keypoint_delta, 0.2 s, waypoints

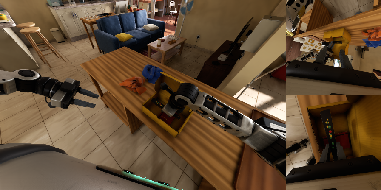R 128 436 269, -7 95 31, 66 -19 72, 20. L -210 328 244, 83 55 2, -2 0 100, 40. Base. Head 14 50. Camera 1348, 0 76 64, 100 0 0

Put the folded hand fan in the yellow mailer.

R520572518513496514487504486 L500500500499500501499500501 B500500500 E499499
